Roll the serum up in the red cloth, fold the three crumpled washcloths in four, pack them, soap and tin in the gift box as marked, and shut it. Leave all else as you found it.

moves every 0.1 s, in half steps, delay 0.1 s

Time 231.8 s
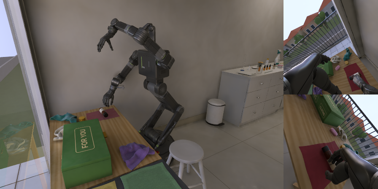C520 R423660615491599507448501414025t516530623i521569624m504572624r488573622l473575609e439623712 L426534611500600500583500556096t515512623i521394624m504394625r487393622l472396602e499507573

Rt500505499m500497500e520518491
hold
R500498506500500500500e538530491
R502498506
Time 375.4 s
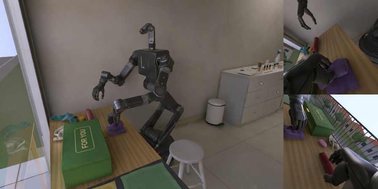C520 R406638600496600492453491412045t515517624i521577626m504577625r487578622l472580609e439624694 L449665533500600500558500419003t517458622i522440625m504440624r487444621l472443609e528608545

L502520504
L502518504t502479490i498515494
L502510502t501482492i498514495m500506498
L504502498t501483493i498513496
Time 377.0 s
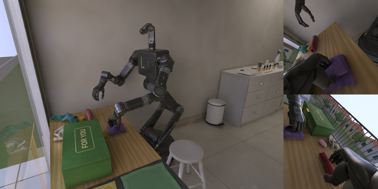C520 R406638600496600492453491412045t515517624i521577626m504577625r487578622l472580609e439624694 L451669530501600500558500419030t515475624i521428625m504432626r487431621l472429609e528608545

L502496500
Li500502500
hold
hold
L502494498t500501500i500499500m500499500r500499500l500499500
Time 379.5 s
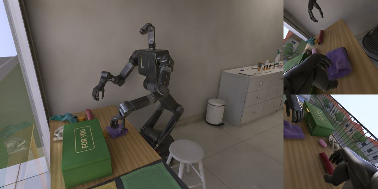C520 R406638600496600492453491412045t515517624i521577626m504577625r487578622l472580609e439624694 L459661515500600500572500430050t515486625i521421625m504421626r488420621l472419609e535604540

L510484490500484500500
L504470498500480500500
L498454506500476500500
L496446512500472500500
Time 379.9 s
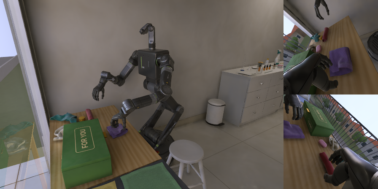C520 R406638600496600492453491412045t515517624i521577626m504577625r487578622l472580609e439624694 L460655514501600500581500442050t515486625i521421625m504421626r488420621l472419609e541604538

L499448514500474502500
L498466510500484502500
hold
hold
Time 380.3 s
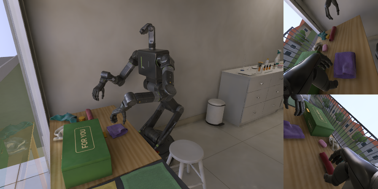C520 R406638600496600492453491412045t515517624i521577626m504577625r487578622l472580609e439624694 L459648515500600500588500453050t515486625i521421625m504421626r488420621l472419609e546604538

hold
L498506510500486498500t500501500i500499500m500499500l500498500
L495512520500470498500t500502500i500498500m500498500r500498500
L493514524498464500500
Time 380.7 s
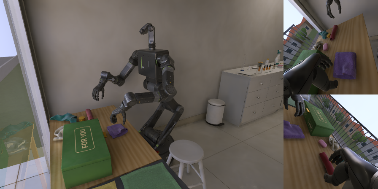C520 R406638600496600492453491412045t515517624i521577626m504577625r487578622l472580609e439624694 L458650517501600500592499462051t515486625i521420625m503420626r488420621l472417609e548605538

L491514522498464502500t500502500i500498500m501498500l501498500
L491516522500466500500r500499500e520510507
L491516522500466500500t500502500i500498500m500498500r500498500l500498500
L491514522500466500500
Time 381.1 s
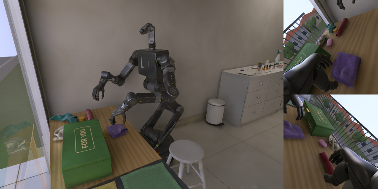C520 R406638600496600492453491412045t515517624i521577626m504577625r487578622l472580609e439624694 L456654521501600500599499487055t515488625i521418625m504418626r488418621l473415609e553608540

L491516524500466500500t500503500i500498500m500498500r500498500l500498500
L491514524500464500500
L491514524500464500500i500498500m500498500r500498500
L493514522500466500500l500499500
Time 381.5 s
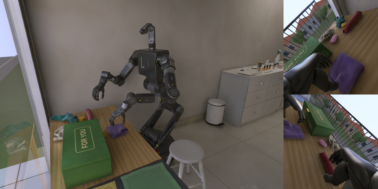C520 R406638600496600492453491412045t515517624i521577626m504577625r487578622l472580609e439624694 L454657525501600500599499513060t515491625i521416625m504416626r488416621l472413609e554612543

L493516520500466500500
L495522516500474502500
L496528508498484502500
L498532506498488500500
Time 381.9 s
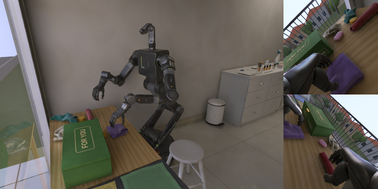C520 R406638600496600492453491412045t515517624i521577626m504577625r487578622l472580609e439624694 L453663528500600500595500532061t515491625i521415625m504415626r488415621l472412609e554617548

L500532506500488498500
L500530506
L500526502
L500524500
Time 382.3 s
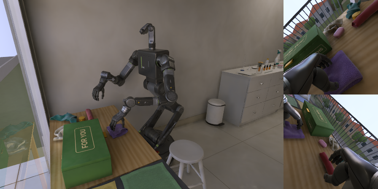C520 R406638600496600492453491412045t515517624i521577626m504577625r487578622l472580609e439624694 L453669529501600500593499537061t515491625i521415625m504415626r488415621l472412609e553620550

L502522500
L506514492t500501499
L511506480
L515506471i499499500
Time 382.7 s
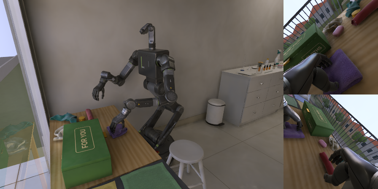C520 R406638601496600492453491412045t515517624i521577626m504577625r487578622l472580609e439624694 L453672527500600500593500537061t516491624i522415625m504415625r488415621l472412609e553620551

L515506469m500499500
L517506469
L517504469
L517504469m500499500r499499500
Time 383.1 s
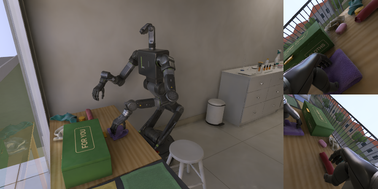C520 R406638601496600492453491412045t515517624i521577626m504577625r487578622l472580609e439624694 L456672521500600500593500536062t516491624i521415625m504415625r488415621l472412609e554618549

L515506473t499501501
L511504482
Lm500499500
Lt498501500
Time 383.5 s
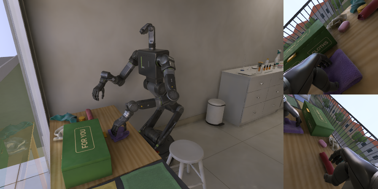C520 R406638601496600492453491412045t515517624i521577626m504577625r487578622l472580609e439624694 L457672518500600500593500537061t516491625i521415625m504415625r487414621l472412609e555617548

hold
Lt498502500
L508504490
L513504479
L515502475
L515502473m500499501
